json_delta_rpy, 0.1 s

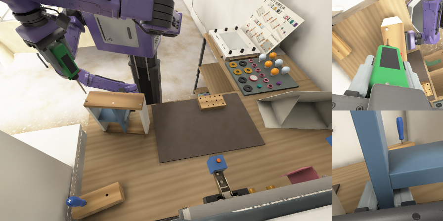R 451 88 101, 98 17 0, 17 -98 0, 20. L 473 -7 477, 0 1 -100, -98 19 0, 46. Base. Camera 791 418 799, -54 -15 -83, -25 97 -2

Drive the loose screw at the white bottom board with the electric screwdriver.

{"right": {"grip": 0.00}, "left": {"position": {"x": 0.6, "y": -1.4, "z": -8.1}, "grip": 0.38}}
